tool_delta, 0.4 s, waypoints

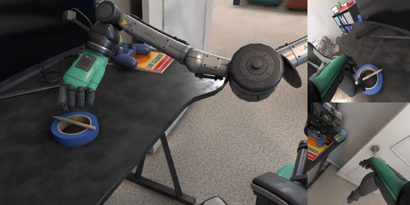R 209 262 1226, 0 100 0, -87 0 49, 96, tips 15 -12 123, 21 106 124, 4 106 125, -13 107 122, -28 104 102. L -191 396 613, -18 98 8, 42 0 91, 14, tips 18 -26 106, 17 -67 108, 6 -43 74, -10 -40 66, -21 -39 59. Camera 476, -1 54 84, 100 2 0

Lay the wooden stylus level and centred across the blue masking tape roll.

R500500499 L463506456500500500499t500500500i500500500m500500500r500500500l499499499
